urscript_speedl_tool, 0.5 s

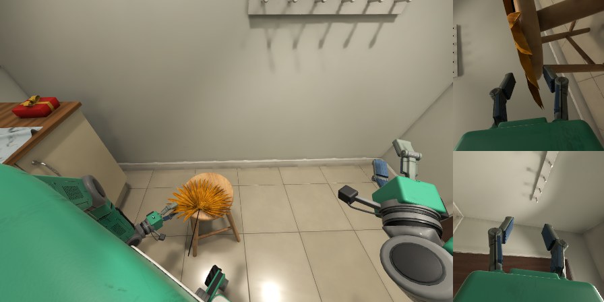R 346 254 242, 38 -9 92, -4 -100 -8, 54. L -259 799 393, 70 17 70, -12 99 -12, 52. Base. Camera 1258, 0 70 71, 100 0 0

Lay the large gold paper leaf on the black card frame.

speedl(in_tool([0.000, 0.000, 0.000, 0.00, 0.00, 0.00]), a=5) # right
rq_move(137) # right
speedl(in_tool([0.000, 0.000, 0.000, 0.00, 0.00, 0.00]), a=5) # left
rq_move(224) # left
set_base([0.000, 0.000, 0.000])
